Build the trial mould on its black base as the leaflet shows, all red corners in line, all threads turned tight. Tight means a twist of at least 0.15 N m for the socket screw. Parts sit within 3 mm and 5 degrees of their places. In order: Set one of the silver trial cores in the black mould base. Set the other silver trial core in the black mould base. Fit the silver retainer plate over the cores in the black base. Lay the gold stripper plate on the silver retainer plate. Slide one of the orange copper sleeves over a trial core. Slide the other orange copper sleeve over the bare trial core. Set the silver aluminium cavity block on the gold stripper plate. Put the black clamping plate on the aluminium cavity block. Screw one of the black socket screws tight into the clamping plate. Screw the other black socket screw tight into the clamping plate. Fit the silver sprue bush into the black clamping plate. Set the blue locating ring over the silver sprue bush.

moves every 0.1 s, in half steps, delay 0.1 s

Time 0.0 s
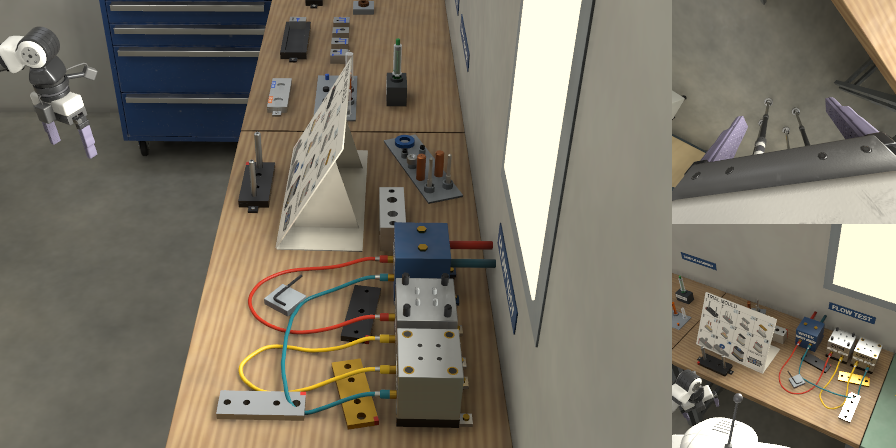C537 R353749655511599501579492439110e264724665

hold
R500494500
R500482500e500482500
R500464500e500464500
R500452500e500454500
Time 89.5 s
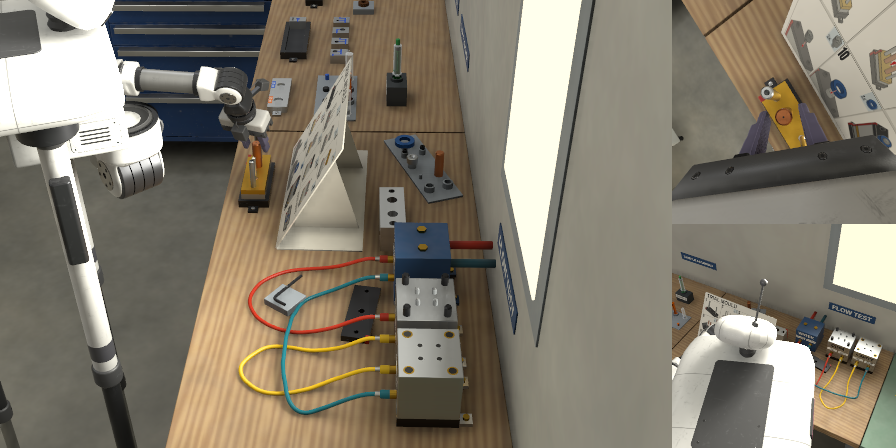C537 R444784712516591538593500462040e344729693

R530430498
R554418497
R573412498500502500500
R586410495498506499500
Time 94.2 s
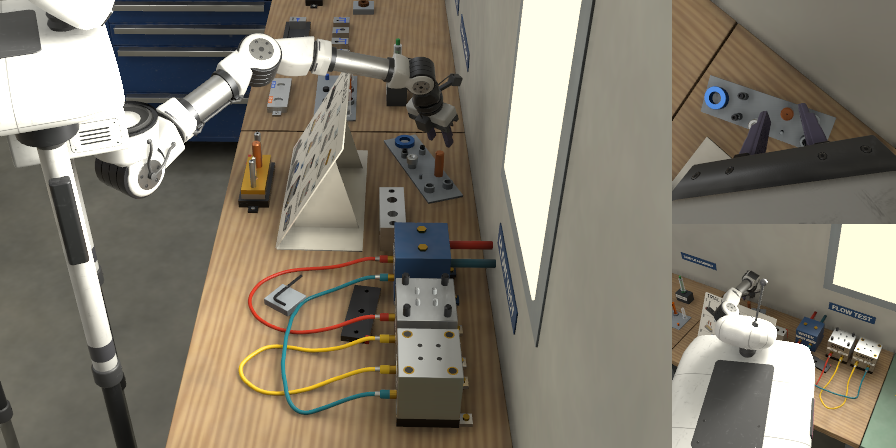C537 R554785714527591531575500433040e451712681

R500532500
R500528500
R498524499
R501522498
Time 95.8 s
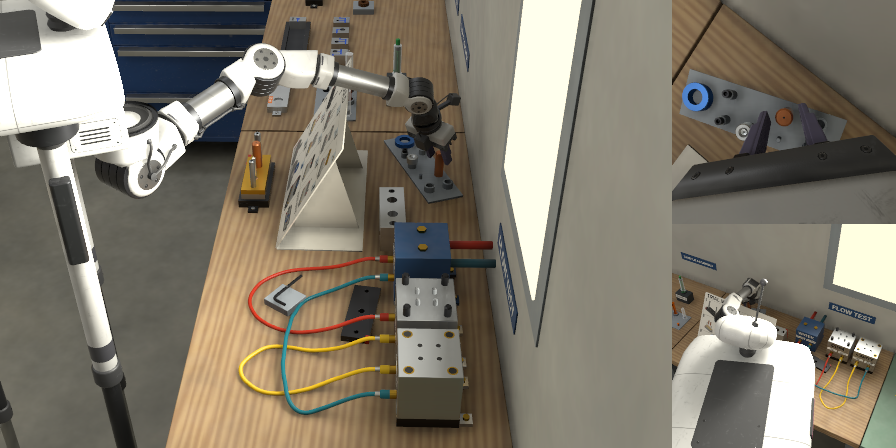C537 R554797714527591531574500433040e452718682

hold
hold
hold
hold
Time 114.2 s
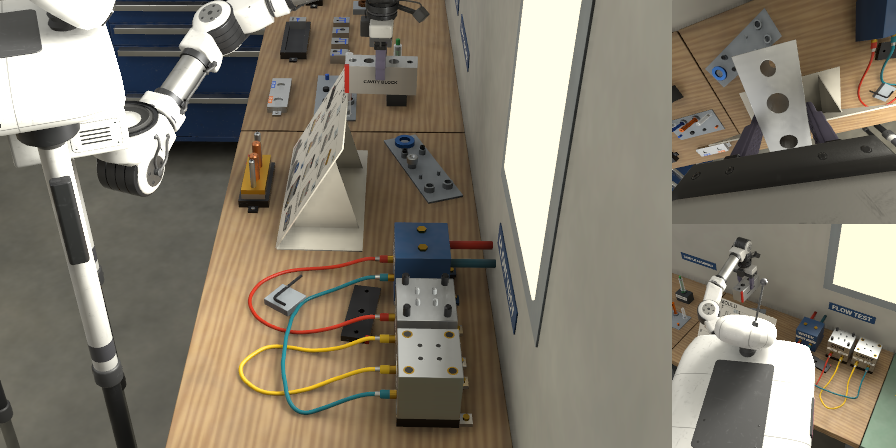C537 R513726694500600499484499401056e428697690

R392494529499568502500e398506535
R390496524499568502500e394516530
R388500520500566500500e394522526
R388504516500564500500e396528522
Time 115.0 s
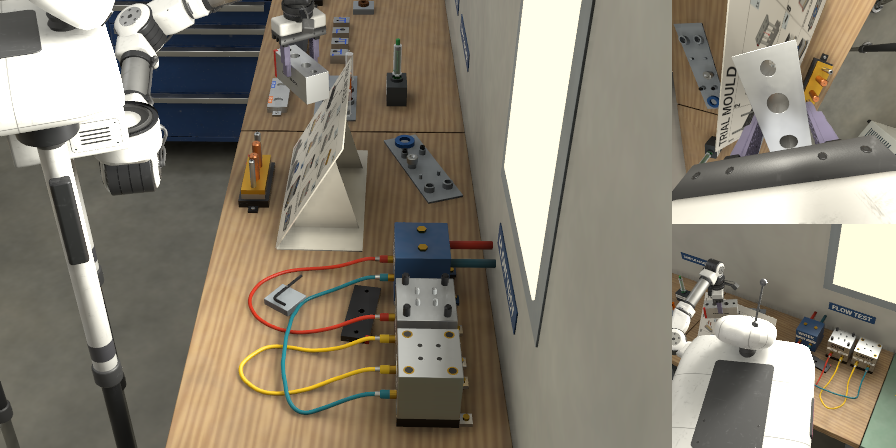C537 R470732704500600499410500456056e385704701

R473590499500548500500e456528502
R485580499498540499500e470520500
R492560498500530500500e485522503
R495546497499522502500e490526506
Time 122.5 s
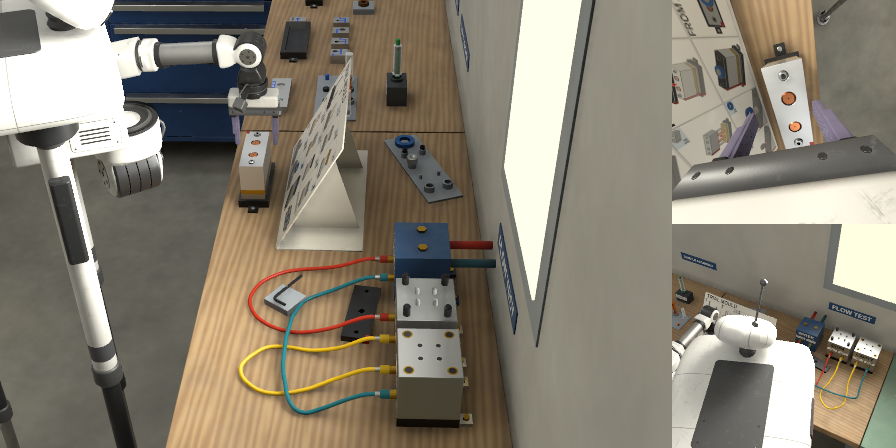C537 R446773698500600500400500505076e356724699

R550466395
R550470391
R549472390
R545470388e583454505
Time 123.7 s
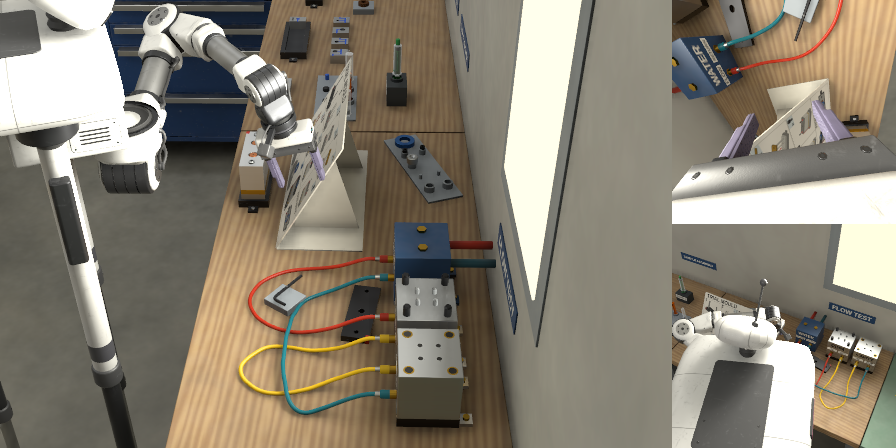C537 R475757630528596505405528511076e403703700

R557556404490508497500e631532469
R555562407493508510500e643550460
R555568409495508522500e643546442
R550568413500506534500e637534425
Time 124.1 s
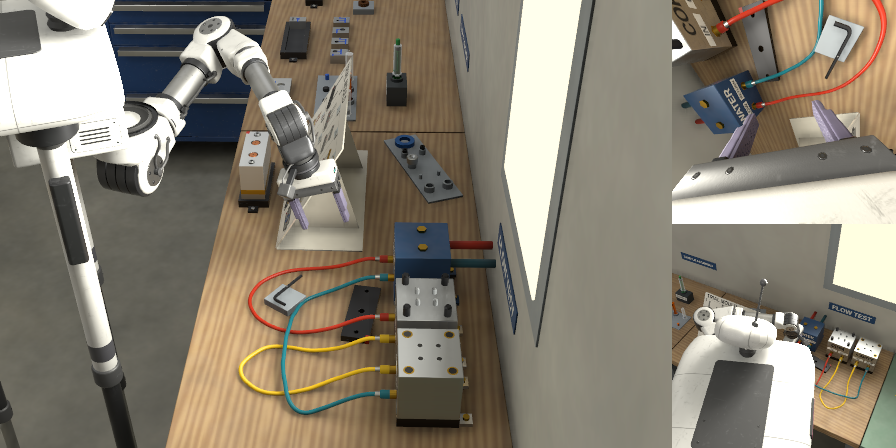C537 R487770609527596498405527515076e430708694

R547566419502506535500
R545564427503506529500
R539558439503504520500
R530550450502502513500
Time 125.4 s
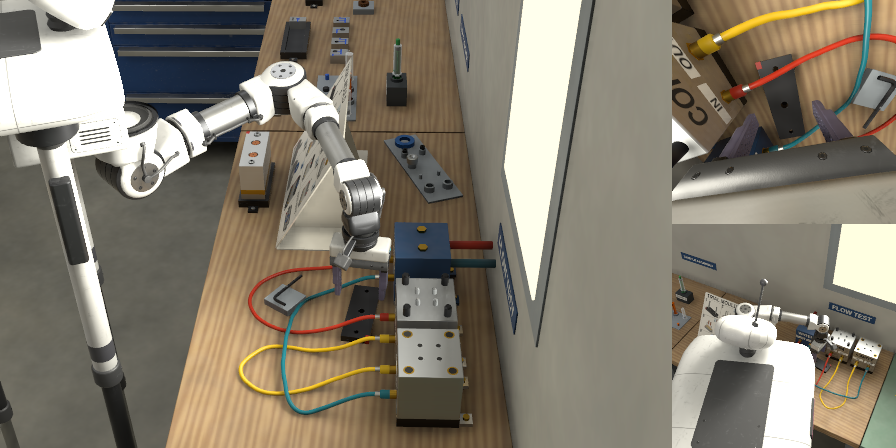C537 R502793585499600499402499520076e466721667

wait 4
R502502501
hold
hold
hold
Re499486497
Re497462492
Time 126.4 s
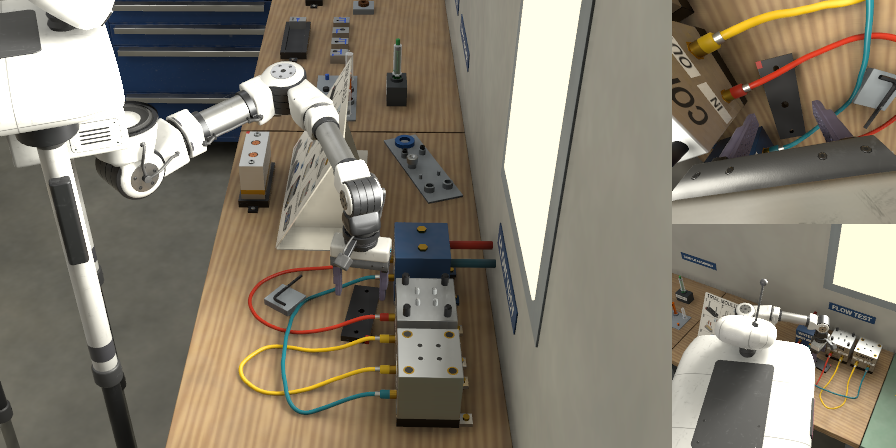C537 R502793585499600499402499520076e466721667

Re495440484
Re494438481
R499498502e491436477
Re494452481
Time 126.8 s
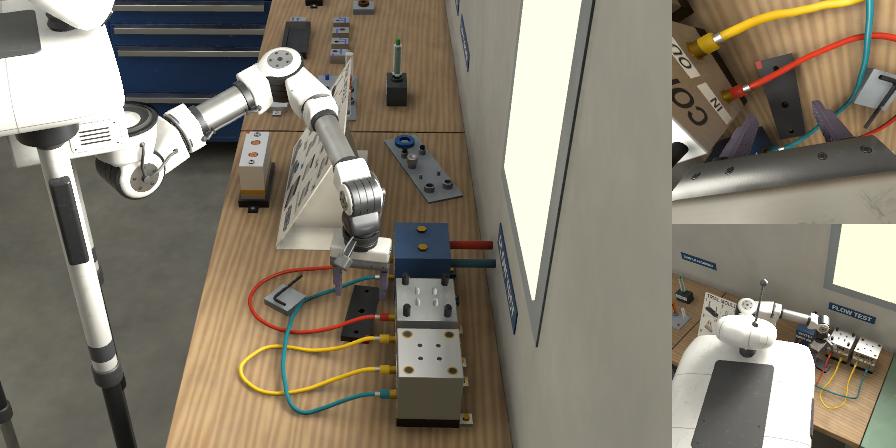C537 R502793585499600500402499520076e465711664

hold
hold
hold
R502506501
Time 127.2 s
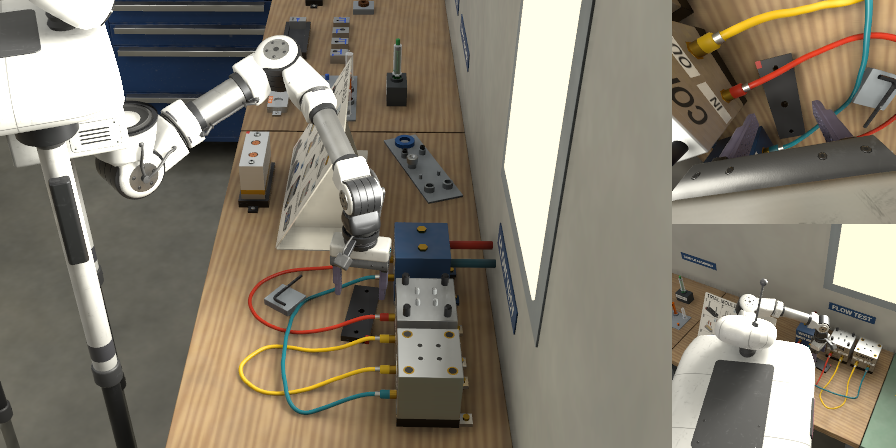C537 R502793585499600500402499520076e464705662

R503512504e504522505
R503520504502500501500e507534508
R501526503e509534505
R500530500e509526500
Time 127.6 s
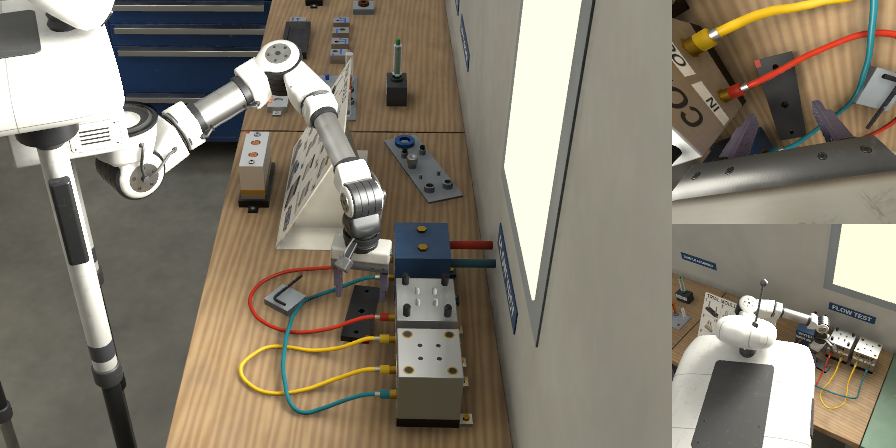C537 R502795586499600500402499520076e465709663

R500534500e508526502
R500534500e507520499
R500532500
R500526500
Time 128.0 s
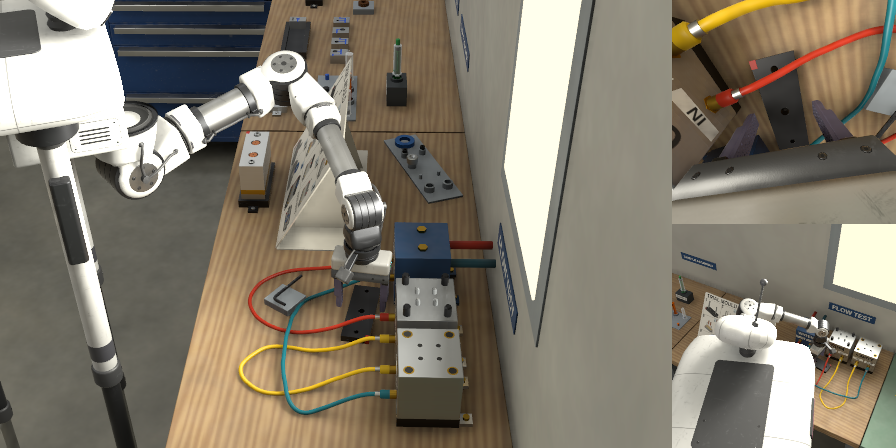C537 R502802586499600500402499520076e467714663

R500522500
R500520500
R500518500
R500510500
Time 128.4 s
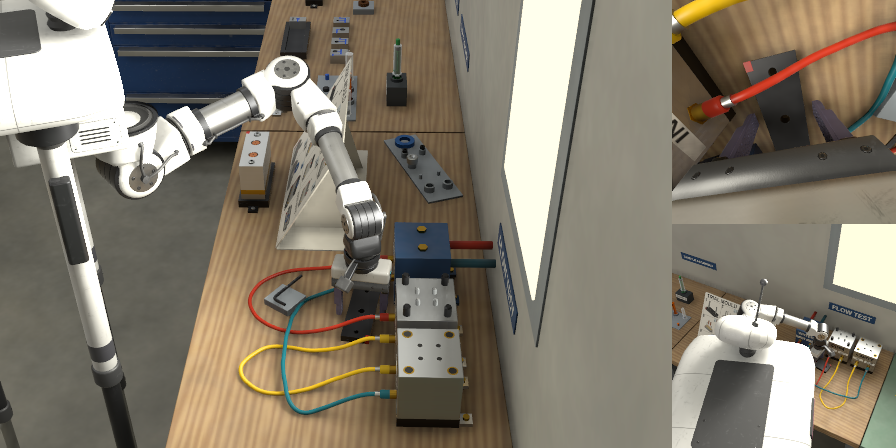C537 R502807586499600500402499520076e468717662

hold
hold
hold
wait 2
R500486500
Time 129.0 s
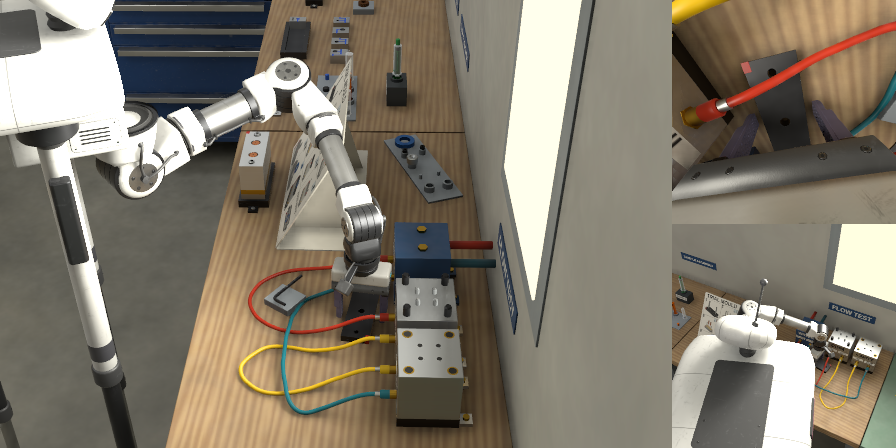C537 R502808586499600500402499520076e468717662

R500472500
R500462500
R498464499
R498490499
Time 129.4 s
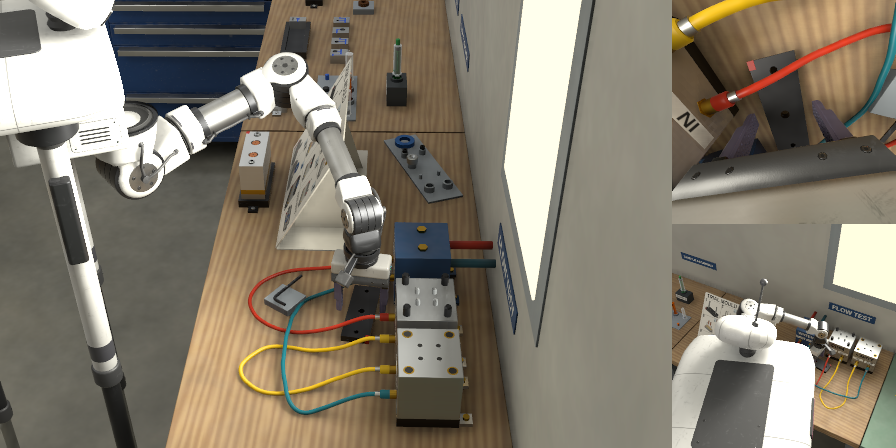C537 R502802586499600500402499520076e467715663

R500516500
R500528500
R500524500
R498522499
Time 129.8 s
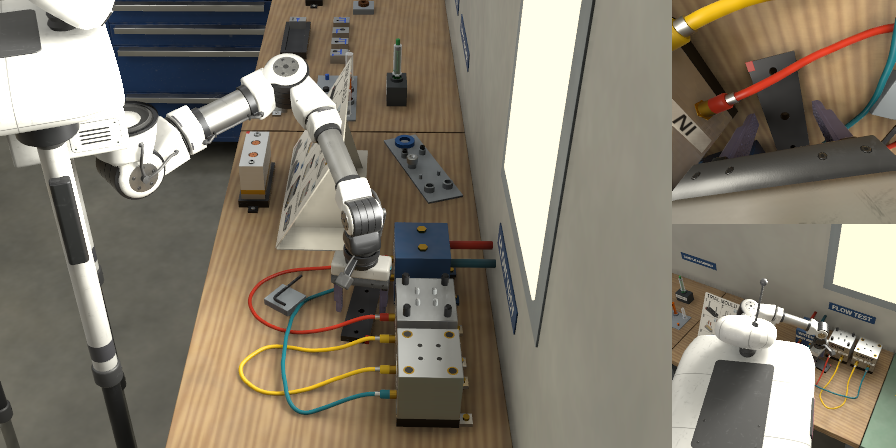C537 R502805586499600500402499520076e467715663

R500520500
hold
hold
R500500500
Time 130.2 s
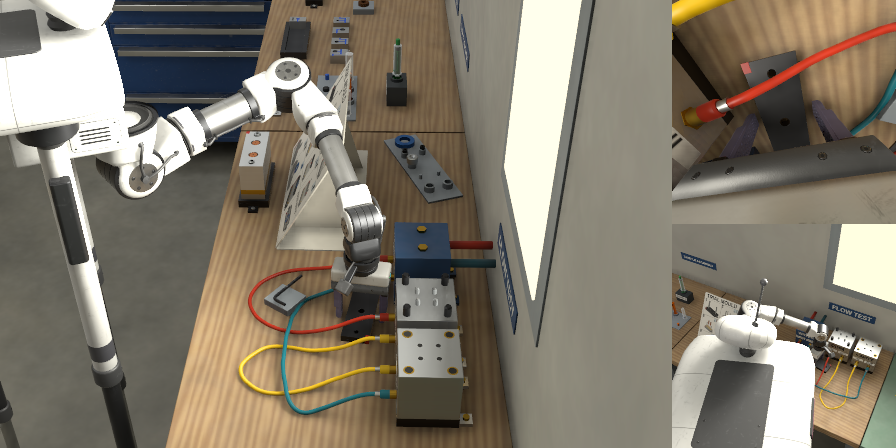C537 R502808586499600500402499520076e468717662

hold
R500500500500500500460
R500500500500500500460
R500500500500500500460
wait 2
R500500500500500500460
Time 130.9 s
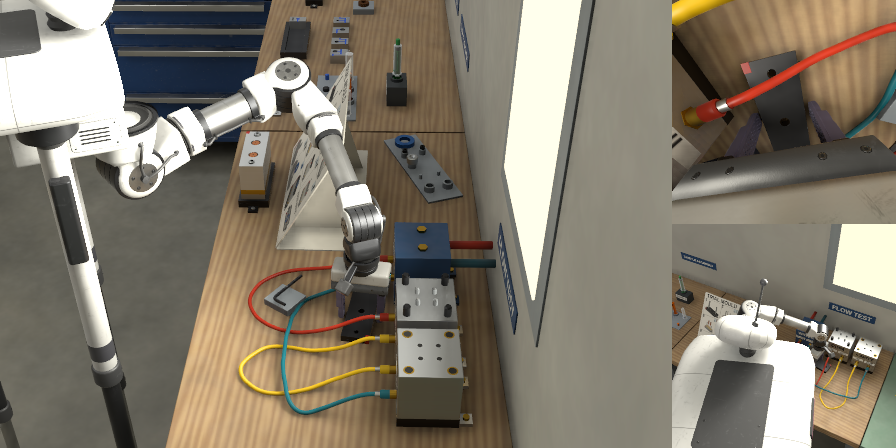C537 R502808586499600500402499520059e468717662

R498500499500500500460
R498500499500500500490
R498500499500500500490
R498500499500500500490
R499500502
R496498512500498500500
R492498523
R491496534500504500500
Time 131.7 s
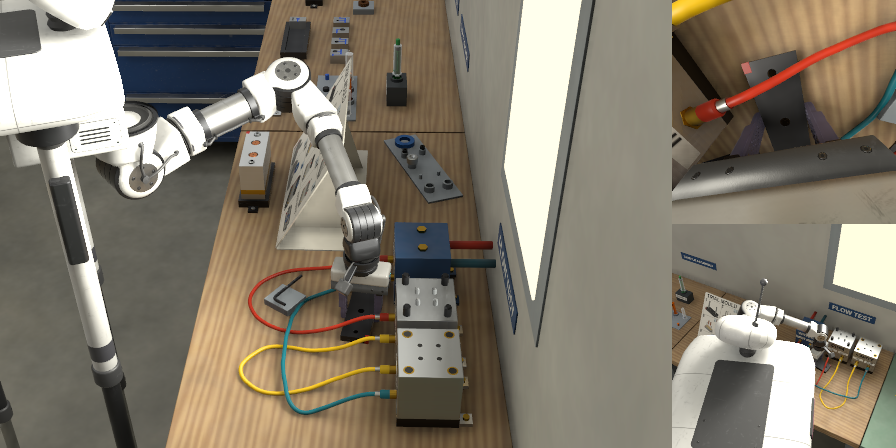C537 R502808586499600500402499520056e467717663

R493496539500514500500
R492494532500532500500
R489494521502548501500
R485492508502560501500
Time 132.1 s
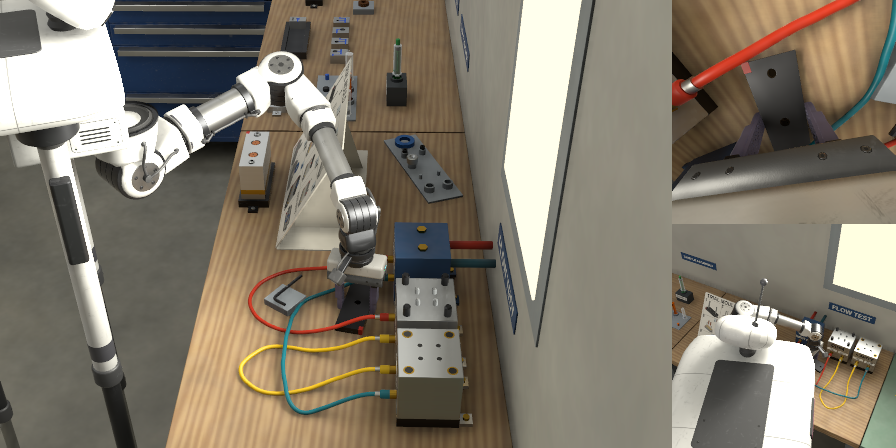C537 R500808593499600499405499531056e463717669

R481492497501568498500
R478490491499570497500
R477488488500570500500
R475486483500568500500
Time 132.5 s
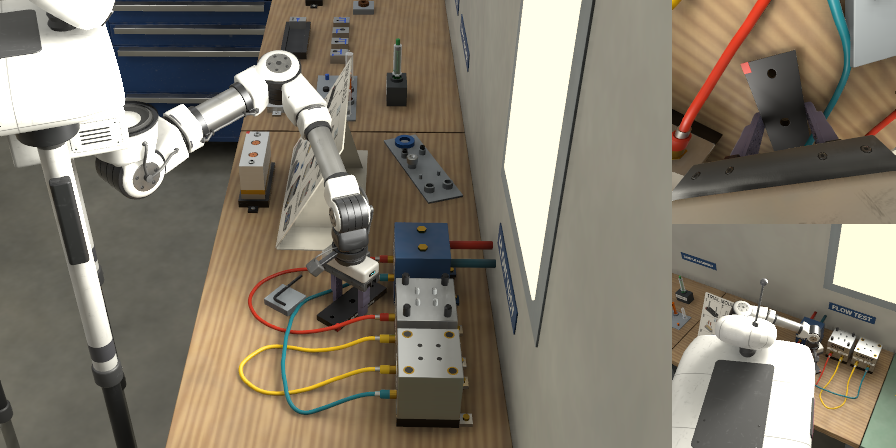C537 R496808593500600500430500571056e462717670

R475482478500568500500
R477468479500560500500
R484458483500550500500
R489448490500538500500
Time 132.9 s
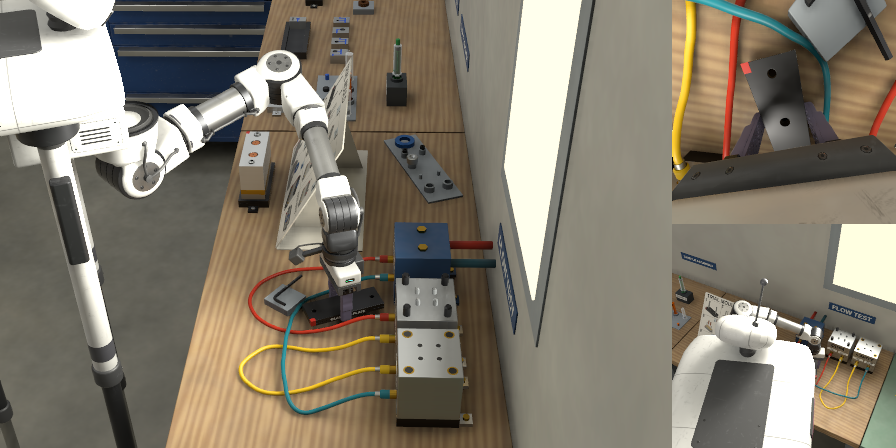C537 R492805589499600500471500596056e463716669

R494442495500526500500
R491440495501518498500
R485444490501516498500
R470450475500522500500
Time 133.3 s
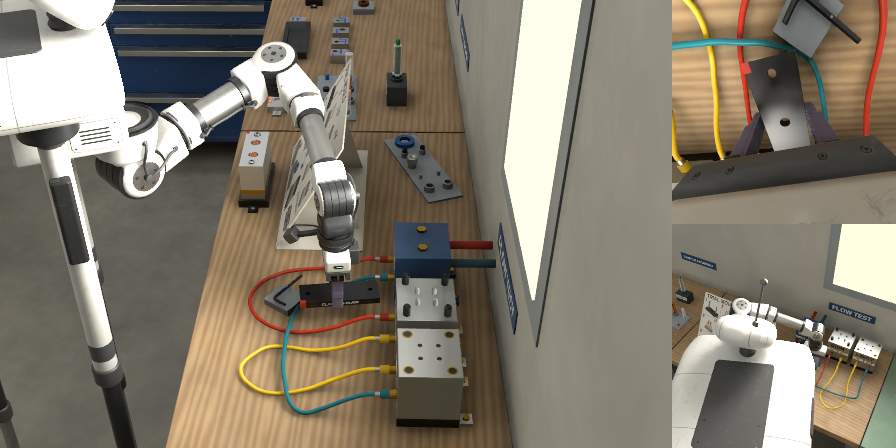C537 R490794588499600500493500600056e461711669

R456454463500532500500
R440454451500544500500
R430450440500554500500
R423448435500562500500e530514464
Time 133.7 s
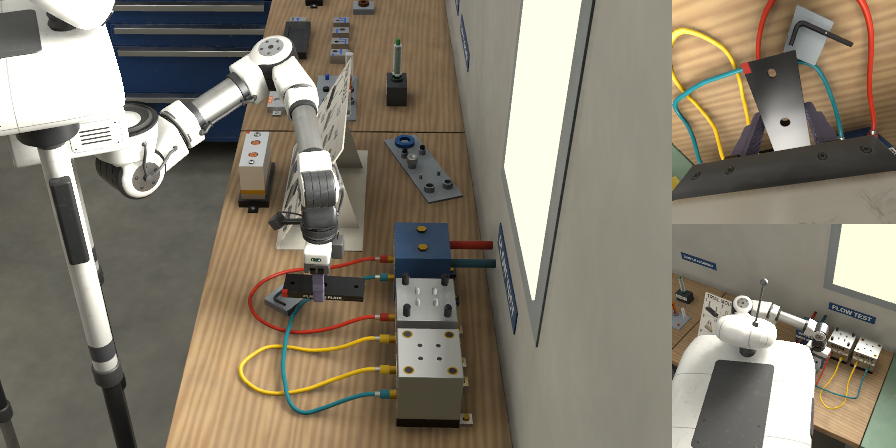C537 R481785581499600500516500599056e462707666

R422448434498566499500e535522451
R423452432498568499500
R423454432500570500500
R423462428500570500500
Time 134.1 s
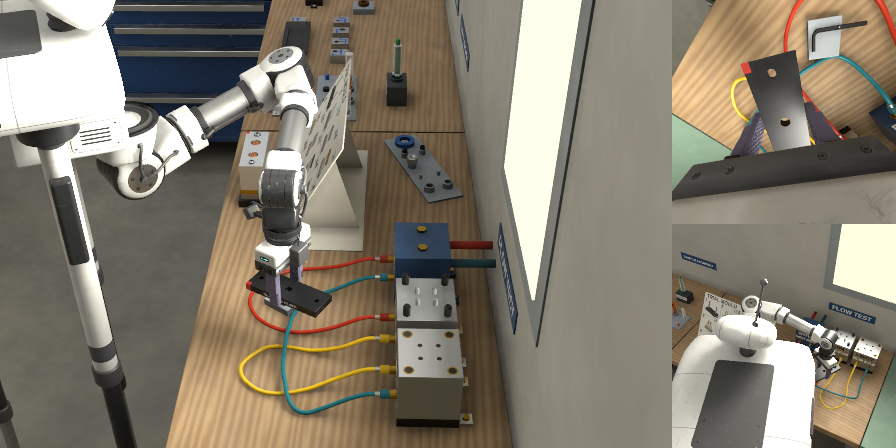C537 R465775567500600500560500580056e469708656

R424472426500568500500
R422478425498566499500
R421480427498564499500
R424480433499556502500
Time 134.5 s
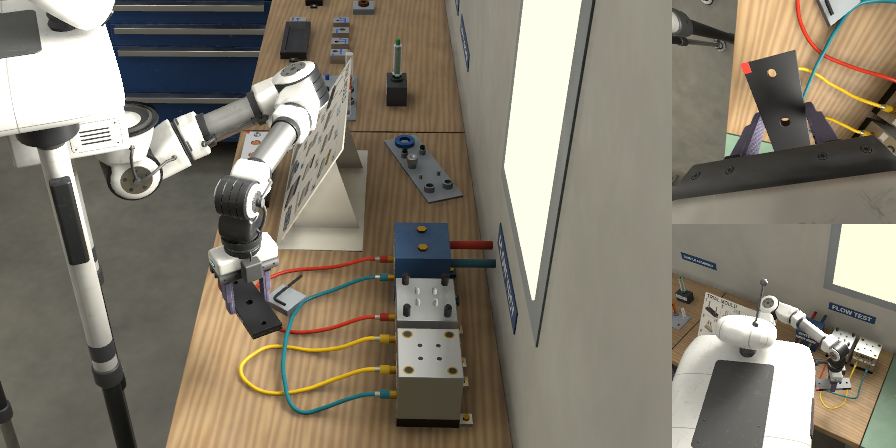C537 R449769551500600501591500541056e475707637

R434480441499546502500
R446482452498536499500
R456486463498526499500
R468490474500518500500
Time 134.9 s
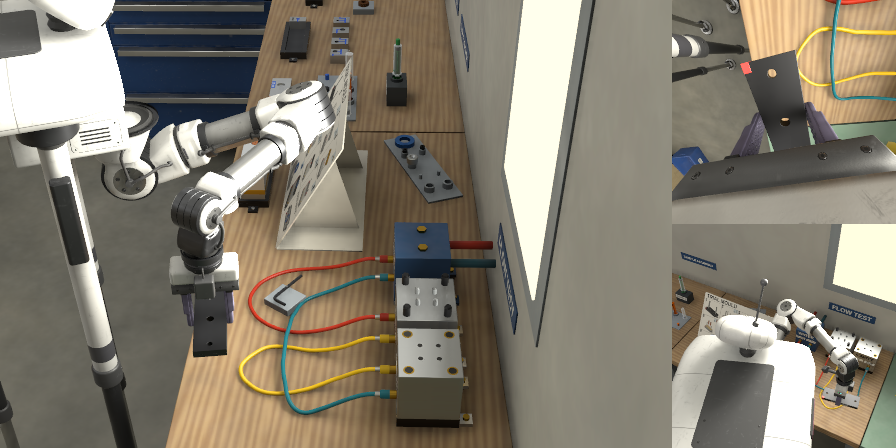C537 R435766538500600500600500506056e478707617

R478492482500512500500
R488494489
R492494494497502501500
hold
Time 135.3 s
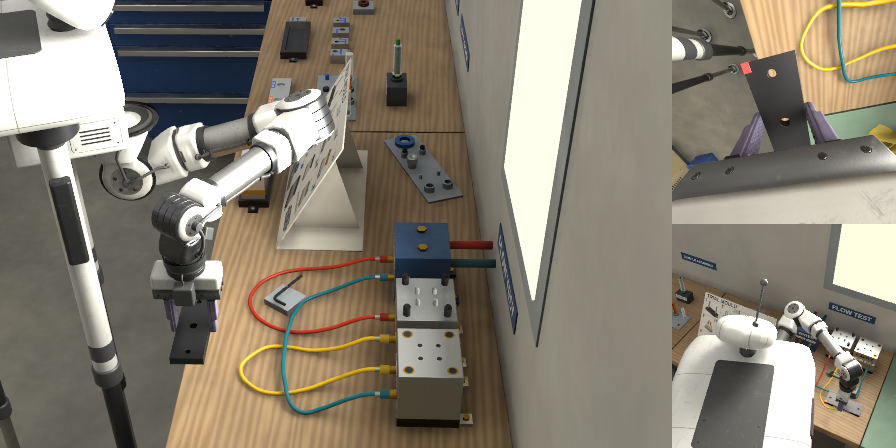C537 R429766534500600501600500496056e477707610

hold
R500494500500500500500
R500494500
hold
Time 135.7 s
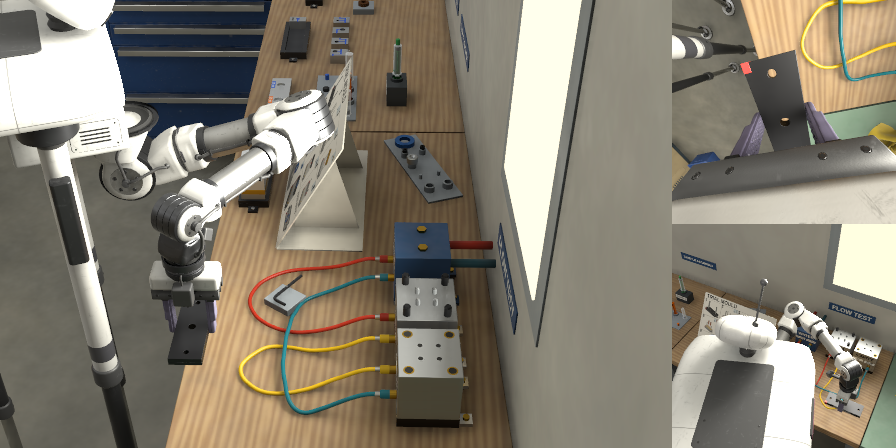C537 R429766534499600500600501495056e477707610

B500501500
B501504500
B502507500
B504510500
B504512500
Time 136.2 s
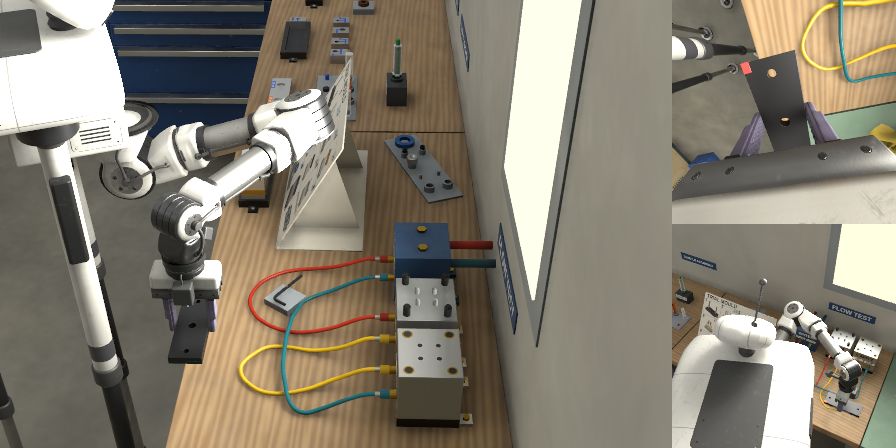C537 R429766535499600500600501495056e477707611

B505515500
B506518500
B507521500
B507523500
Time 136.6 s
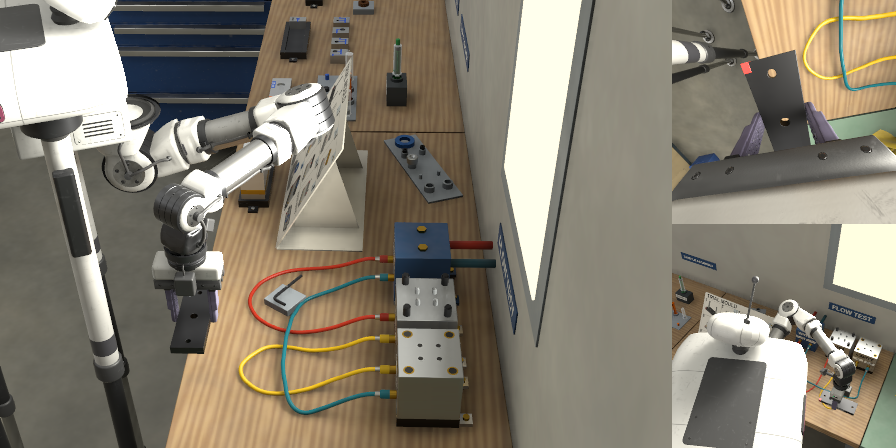C537 R429766541499600500600501495056e477707618

B508525500
B509528500
B510530500
B511532501
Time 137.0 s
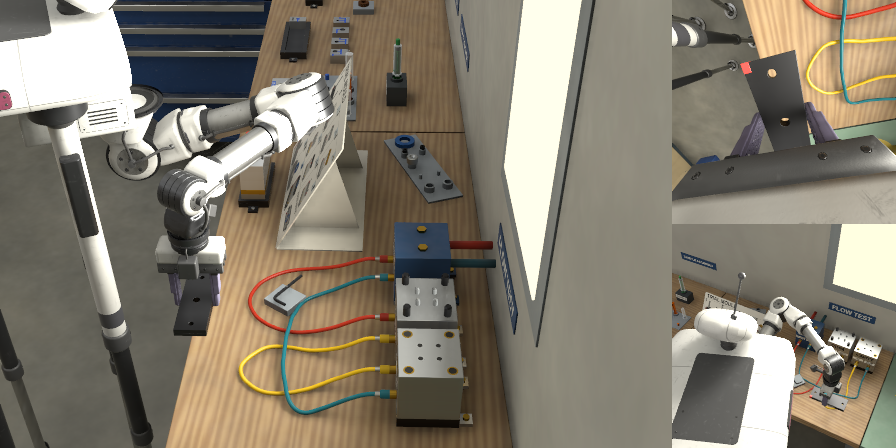C537 R429766552499600500600501495056e477707629

B511534501
B511537500
B512538500
B513540500
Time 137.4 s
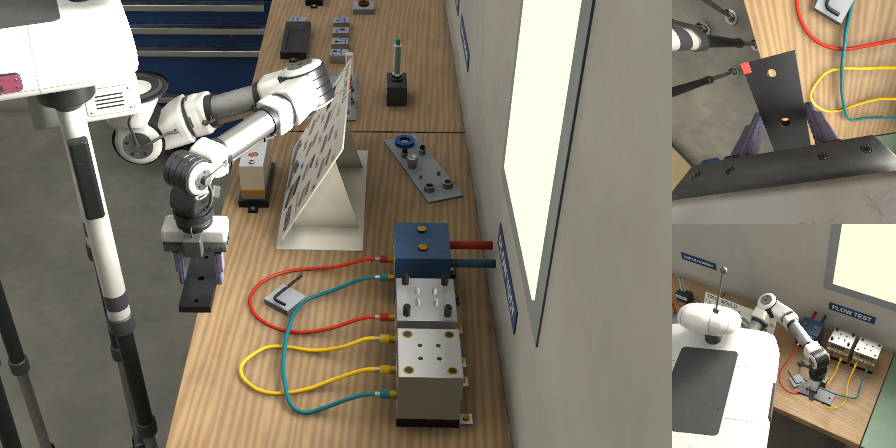C537 R429766568499600500600501496056e477707644

B514541500
B514542500
B514543500
B514545500
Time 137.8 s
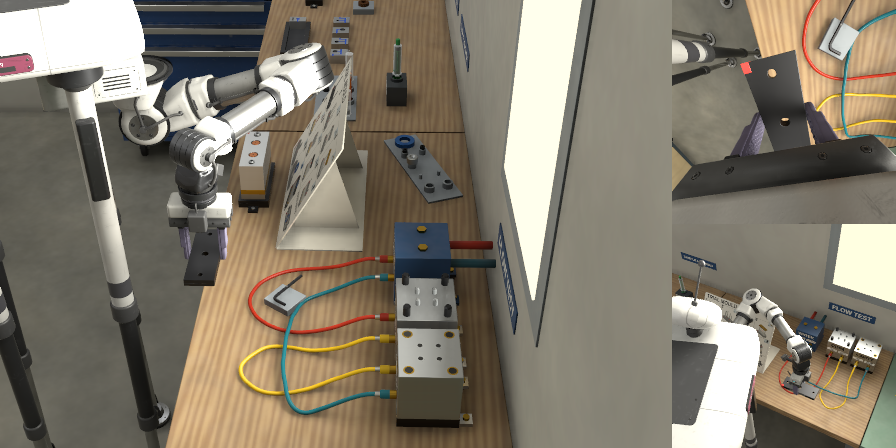C537 R429766586499600500600501496056e477707662

B515546500
B515546501
B515546501
B515547500
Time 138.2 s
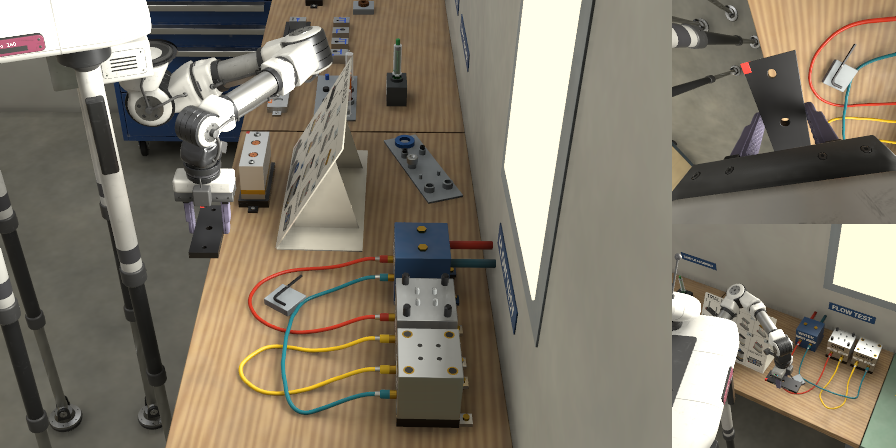C537 R429766606499600500600501496056e477707683

B515547500
B515547500
B515547500
B516547500
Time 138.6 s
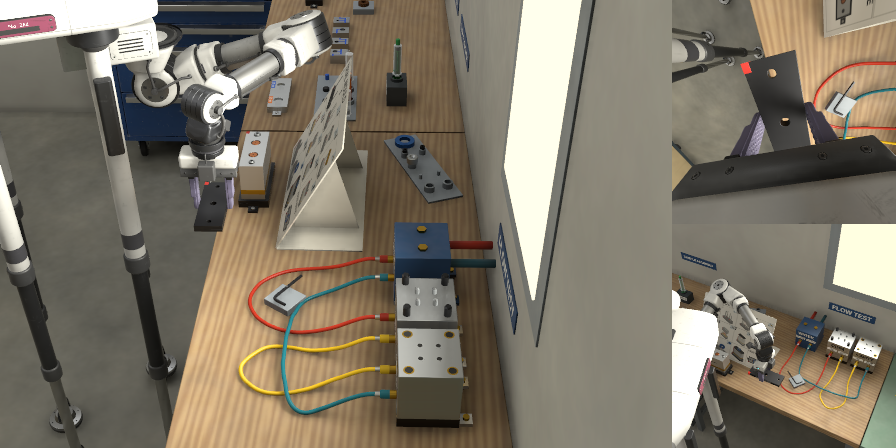C537 R429766627499600500600501496056e477707704

B515546500
B515545500
B514545500
B514544501
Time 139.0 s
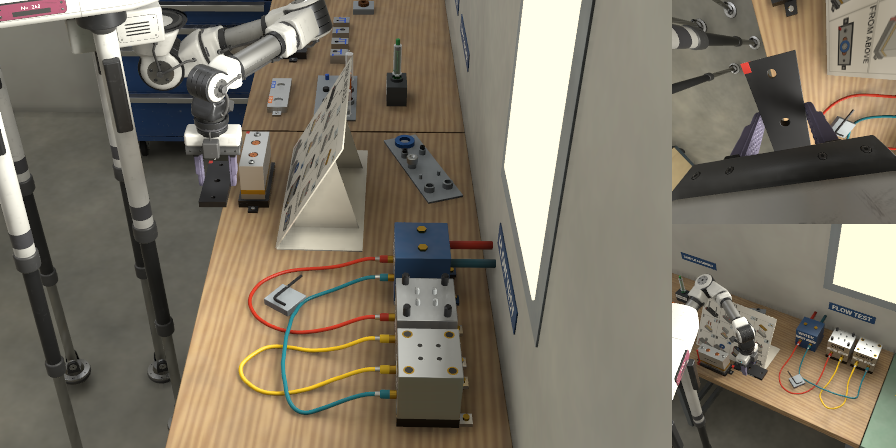C537 R429766648499600500600501496056e477707724

B514542501
B514541500
B513540500
B512538500
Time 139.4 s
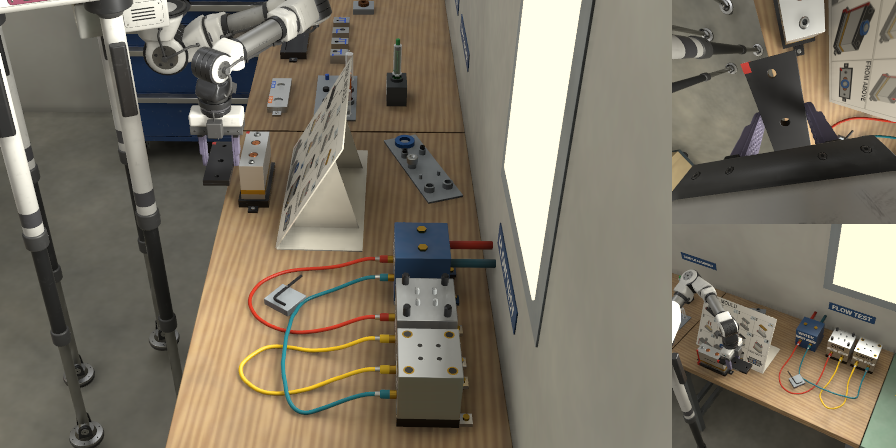C537 R429766667499600500600501496056e477707743

B511536500
B511534500
B510532500
B510530500
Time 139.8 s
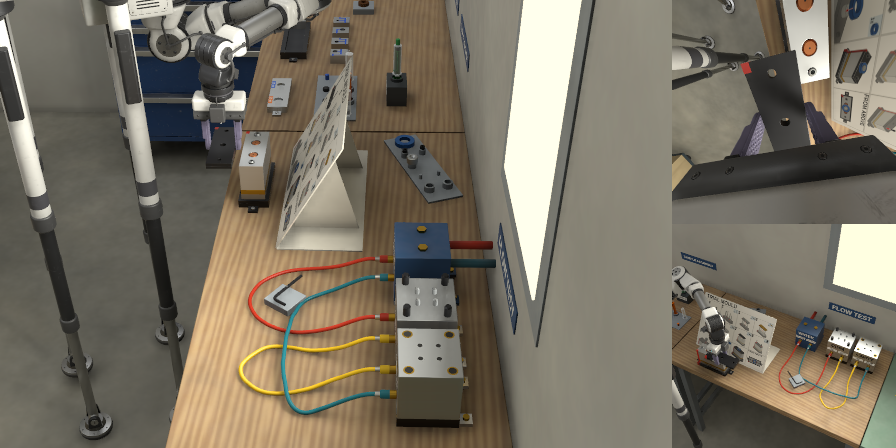C537 R429766683499600500600501496056e477707760

B509528500
B508525500
B507523500
B507520500
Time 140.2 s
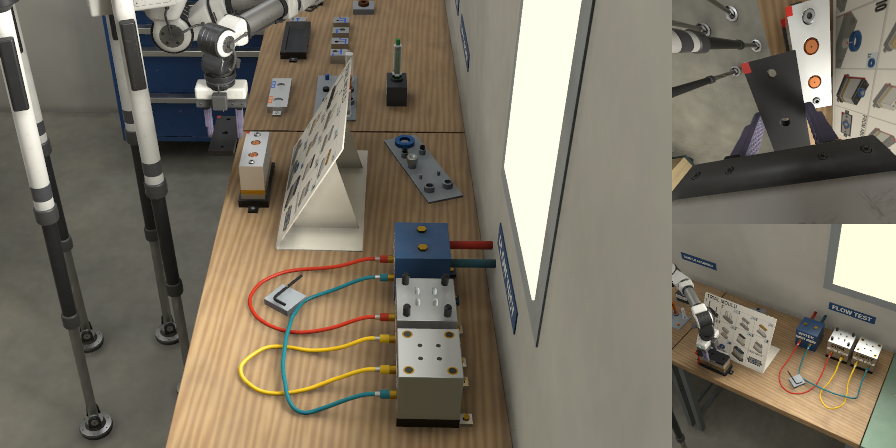C537 R429766696499600500600501496056e477707772

B506518500
B505515501
B504512500
B503509500
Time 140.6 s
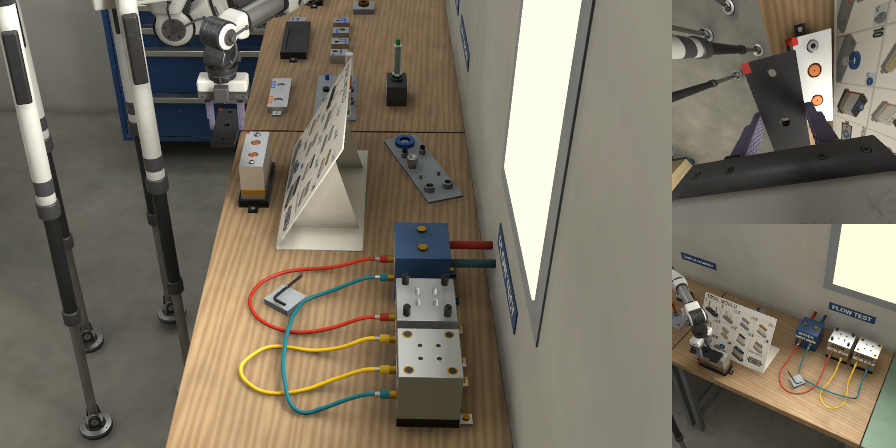C537 R429766704499600500600501496056e477707781

B502507500
hold
hold
hold
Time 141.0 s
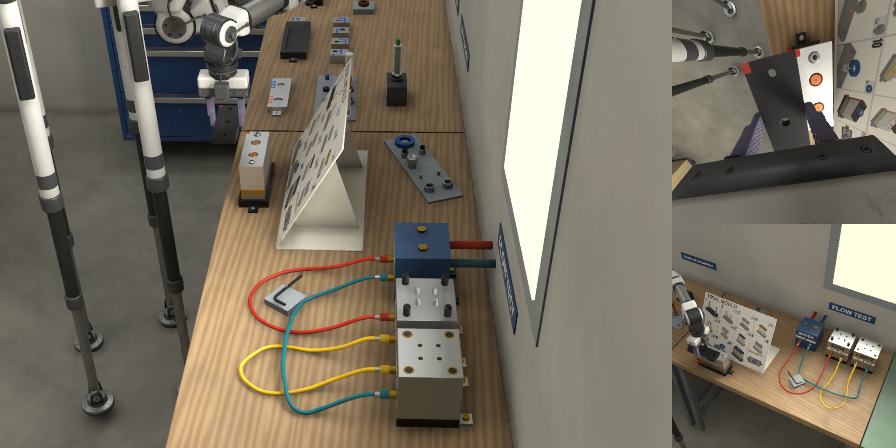C537 R429766708499600500600501496056e477707784

hold
hold
R498508504
R497522505
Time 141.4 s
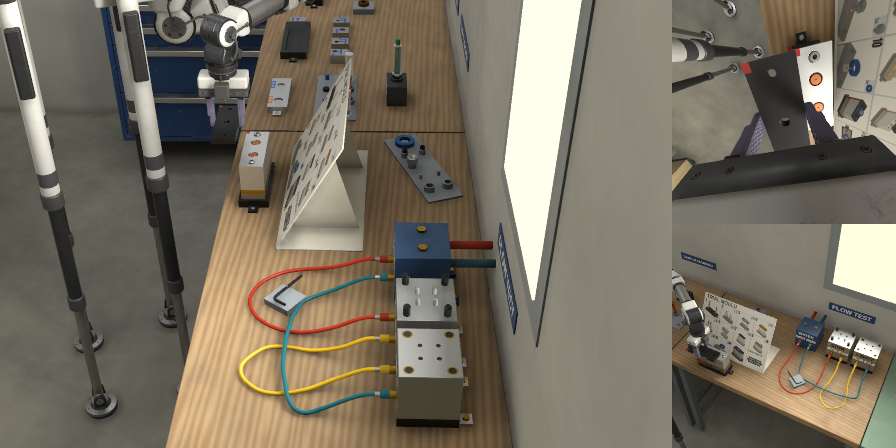C537 R429766707499600500600501496056e477707784

R498526508500502500500
R498522508
R497514505
R498506504
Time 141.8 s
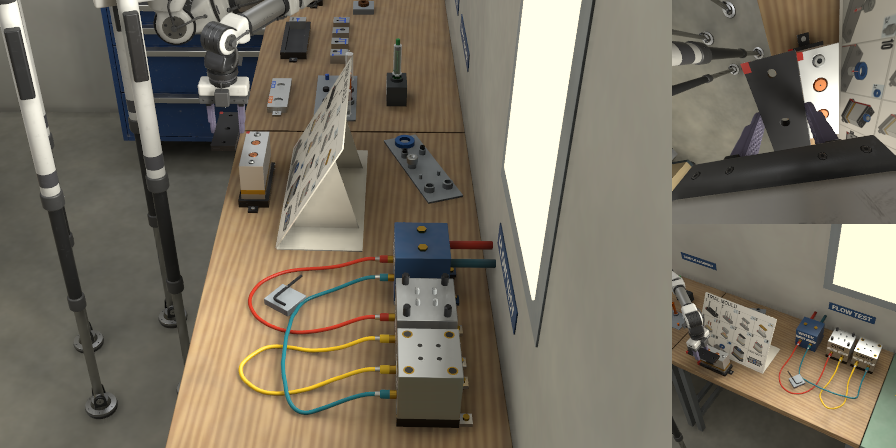C537 R429772709499600500600501495056e478710784

hold
hold
hold
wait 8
R510496498
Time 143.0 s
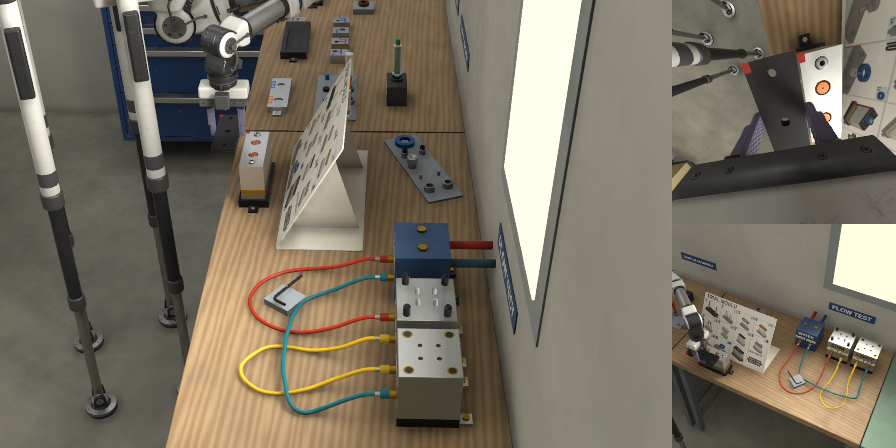C537 R429773709499600500600501495056e478710784

R524498497
R542500493
R555500490
R559502490
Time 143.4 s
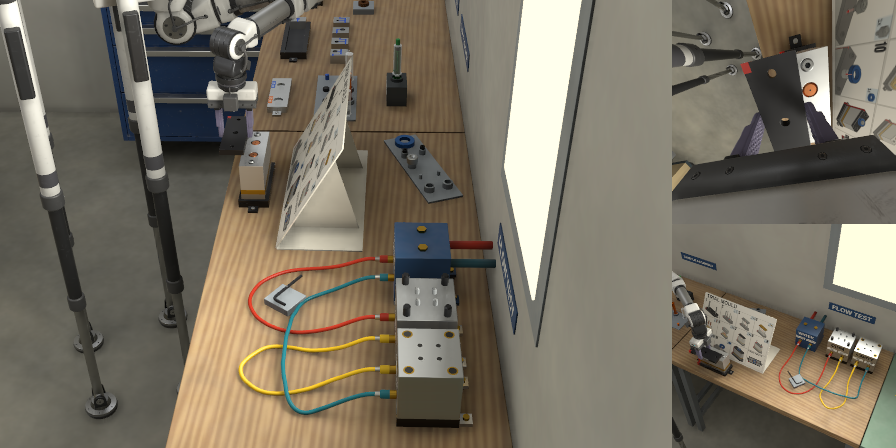C537 R435774708499600500600501495056e479711786

R551504493
R531510493
R514514496
R503512499
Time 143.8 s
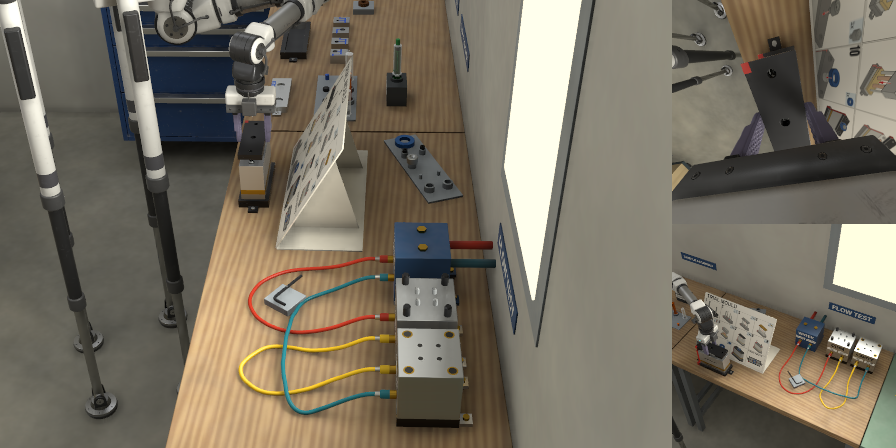C537 R444777707499600500600501495056e479714789

R499508502
R500506500
R500508500
R500504500
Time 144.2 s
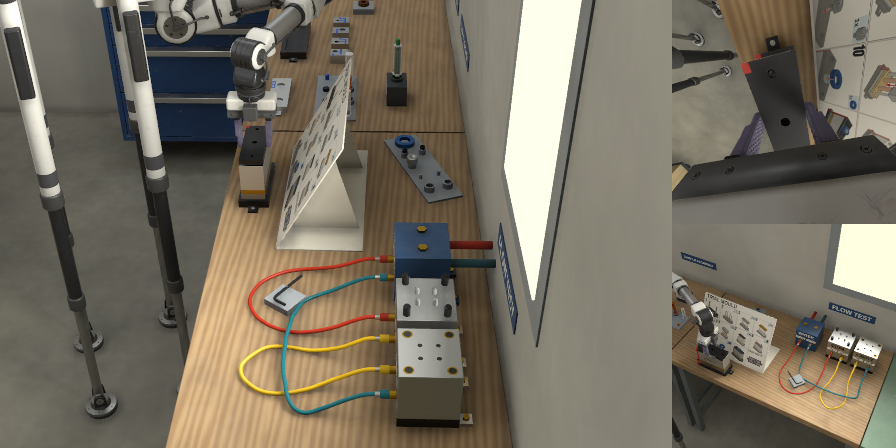C537 R444780706499600500600501495056e480716789

hold
hold
R500494500
hold
hold
hold
R500500500500500500512
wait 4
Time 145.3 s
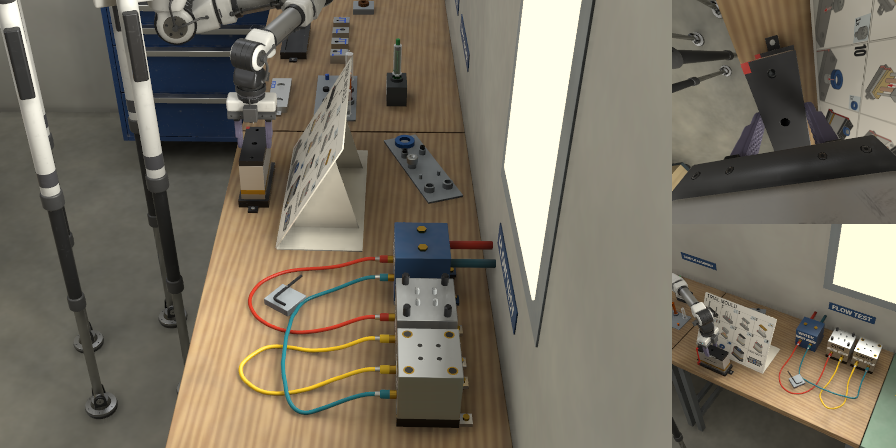C537 R444780707499600500600501495056e480716789

hold
hold
hold
R500496500
R500484500
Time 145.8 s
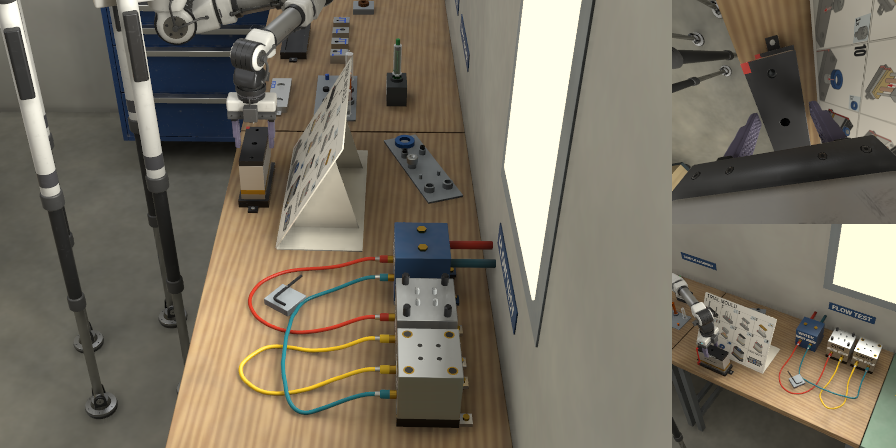C537 R444780707499600500600501495068e480716789

R504470502500496500500
R517458507500486500500
R533448510498474499500
R552440514495462497500
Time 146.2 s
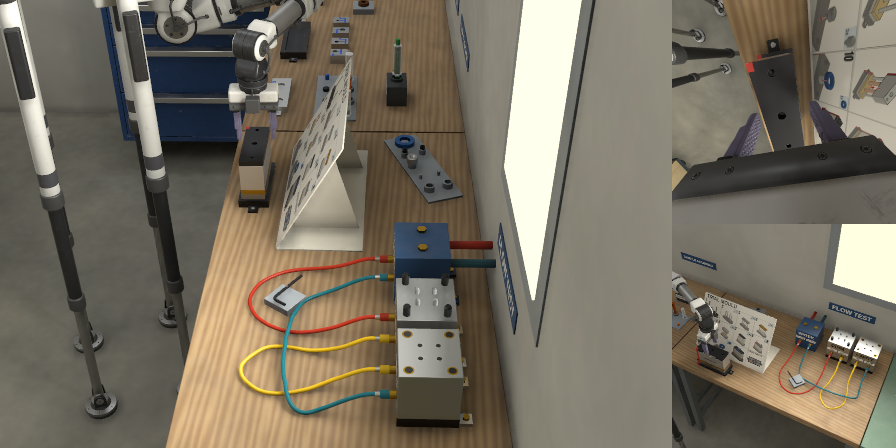C537 R447773707499600500600501502068e479714791

R563434517494452495500
R576428519489442492500
R580424519484436492500e482470560
R582428520481434490500e489496555
